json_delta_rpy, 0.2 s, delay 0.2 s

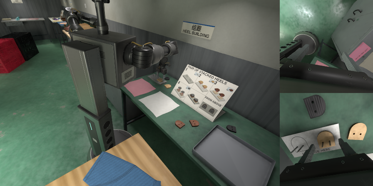R 627 -140 51, 0 0 -100, -35 -94 0, 78. L 379 398 240, 0 0 -100, 100 -1 0, 110. Base. Camera -503 -624 723, 68 44 -59, 56 -83 3

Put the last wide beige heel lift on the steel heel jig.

{"right": {"position": {"x": -16.3, "y": -38.4, "z": 4.5}, "rotation": {"roll": -3.0, "pitch": -6.7, "yaw": -5.8}, "grip": 0.75}}
